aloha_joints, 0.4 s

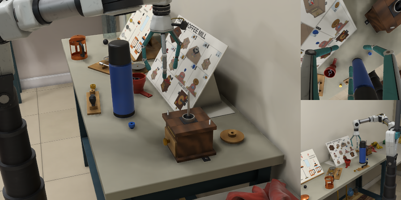R joints 111 46 -115 91 -76 80 33, 540 -213 183, -1 -1 -100, -99 -14 1, 94, tips 0 -53 200, 46 27 200, -46 27 199. Torso joints 469. Base. Camera -61 -1370 733, 38 80 -46, 89 -45 -4
[1.930, 0.806, -2.014, 1.591, -1.333, 1.402, 0.573, 0.54, 0.000, -0.053, 0.200, 0.046, 0.027, 0.200, -0.046, 0.027, 0.199, 0.469, 0.000, 0.000, 0.000]

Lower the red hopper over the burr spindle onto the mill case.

[1.843, 0.567, -1.975, 1.542, -1.335, 1.330, 0.562, 0.54, 0.000, -0.054, 0.200, 0.047, 0.027, 0.200, -0.047, 0.027, 0.199, 0.469, 0.000, 0.000, 0.000]
